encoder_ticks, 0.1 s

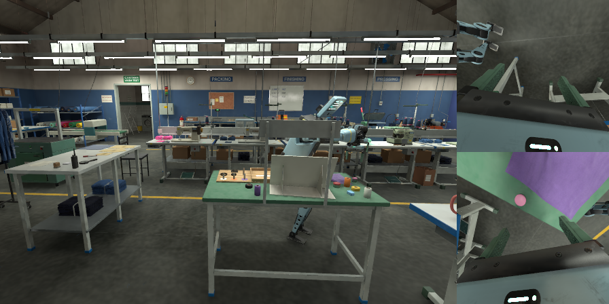R joints 122 52 -93 112 96 -91 -15, 463 -242 180, 0 0 -100, -97 25 0, 103. L joints 114 51 -83 113 93 -96 -13, 459 234 178, 0 0 -100, 97 25 0, 110. Torso joints 433. Base. Camera 667 -2341 627, -56 80 -21, 82 58 1
3434,2635,991,3321,3139,1011,1876,103,3340,2626,1105,3332,3101,954,1895,110,433,0,0,2048

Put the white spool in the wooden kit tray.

3433,2658,990,3295,3123,994,1793,70,3340,2626,1105,3332,3101,954,1896,110,433,0,0,2048
